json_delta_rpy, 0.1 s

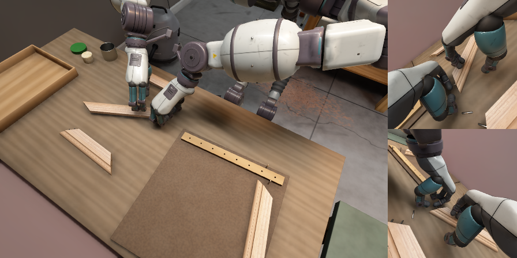R 726 -251 36, 11 5 -99, 89 45 12, 54, tips 21 21 153, 29 96 154, 6 95 154. L 722 -152 0, -11 -5 -99, -96 27 9, 3, tips 24 -41 133, 26 -76 135, 9 -54 92. Base. Camera 1097 162 640, -49 -28 -83, -53 85 3

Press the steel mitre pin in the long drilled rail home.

{"right": {"grip": 0.43}, "left": {"position": {"x": 0.1, "y": -0.9, "z": -0.4}}}
